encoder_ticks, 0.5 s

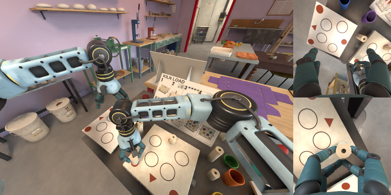R joints 95 -2 -96 94 -74 89 154, 306 83 102, -18 -11 -98, -50 87 -1, 26, tips 19 -18 131, 19 24 131, -19 6 127, -19 -6 126. L joints 117 47 -98 104 -70 97 -34, 448 187 245, 0 0 -100, 0 -100 0, 112, tips 19 66 131, 19 -66 131, -19 -66 131, -19 66 131. Torso joints 621. Base. Camera 139 11 552, 77 7 -63, 9 -100 0
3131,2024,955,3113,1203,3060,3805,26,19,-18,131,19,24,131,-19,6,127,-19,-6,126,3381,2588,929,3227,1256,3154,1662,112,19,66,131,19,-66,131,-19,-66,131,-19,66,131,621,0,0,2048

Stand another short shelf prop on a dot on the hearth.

3125,2017,949,3105,1194,3049,3806,11,19,-5,126,19,-1,122,-19,-1,123,-19,1,123,3381,2589,929,3227,1256,3153,1662,112,19,66,131,19,-66,131,-19,-66,131,-19,66,131,621,0,0,2048
